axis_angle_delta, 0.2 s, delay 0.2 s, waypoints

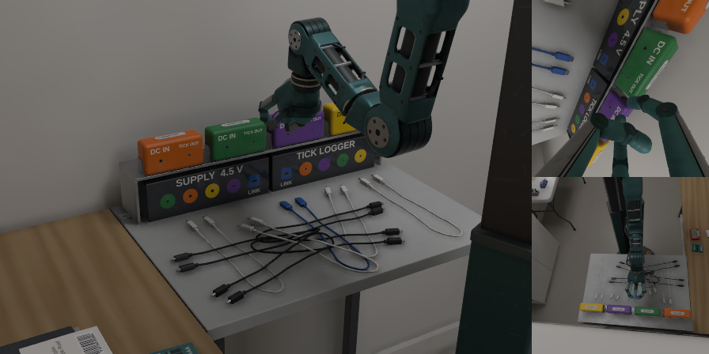R 476 -131 1011, 65 -29 -70, 64 -28 71, 30, tips 0 30 107, 18 10 153, -18 10 153. Base. Camera -411 1004 1563, 57 -70 -43, -77 -63 0

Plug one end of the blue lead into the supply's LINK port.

position: -4.3 1.3 -10.0; rotation: 0.39 0.90 0.21 16.1; gripper: 3.0; index: 0.0 0.0 0.0; middle: 0.0 0.0 0.0
base: 0.0 0.0 -0.1
